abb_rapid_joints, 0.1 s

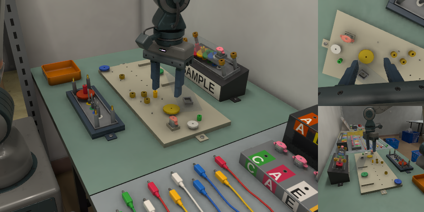R joints 12 8 -3 110 1 63 -43, 464 -103 899, -1 1 -100, -47 88 1, 53. Torso joints 332. Camera 112 -695 1275, 41 74 -53, 88 -48 1
MoveAbsJ [12.1,8.2,-2.6,109.7,0.7,62.6,-43.0], vmax, fine, tool0;
g_MoveTo 53.2;
Set_torso [332.3];

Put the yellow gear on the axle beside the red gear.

MoveAbsJ [11.8,10.4,-4.1,109.3,1.2,60.2,-32.4], vmax, fine, tool0;
